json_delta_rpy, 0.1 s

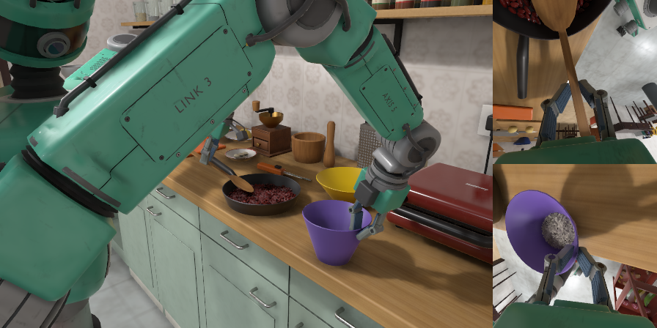R 550 -50 95, -8 33 -94, 21 -92 -34, 6. L 364 421 114, -29 23 -93, -60 -80 -1, 16. Base. Camera 140 -589 469, 30 89 -34, 94 -33 -2

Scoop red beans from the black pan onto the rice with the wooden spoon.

{"right": {"grip": 0.00}, "left": {"position": {"x": 8.6, "y": -6.4, "z": -10.7}, "rotation": {"roll": -2.3, "pitch": -3.0, "yaw": 0.1}, "grip": 0.00}}
